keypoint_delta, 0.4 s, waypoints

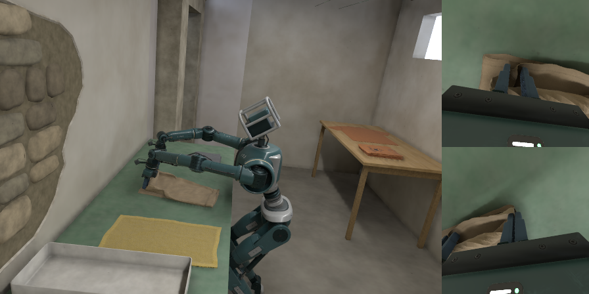R -334 806 1920, -14 99 0, 32 4 95, 2. L -360 845 1719, -24 97 1, 14 3 99, 21. Base. Camera 866, 3 31 95, 100 -10 0

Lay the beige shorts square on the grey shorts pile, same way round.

R500500500501500505498500496 L499500495499500488502500510 B500500500
